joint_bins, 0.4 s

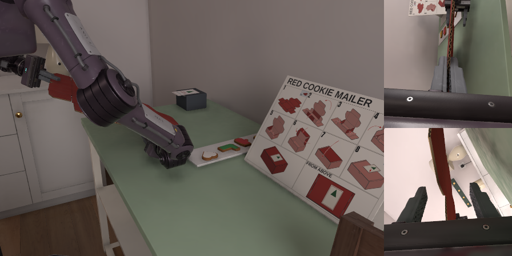R joints 2 40 -31 67 -40 58 121, 432 -171 78, 44 90 6, -40 25 -88, 60. L joints 60 96 -118 127 7 33 -39, 307 167 221, 35 -89 -28, -29 19 -94, 3. Torso joints 790. Base. Camera -273 -909 475, 73 57 -37, 62 -79 0

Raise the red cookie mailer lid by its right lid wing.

138 108 126 129 131 106 130 117 128 128 128 128 128 128 128 0 128 128 128 128
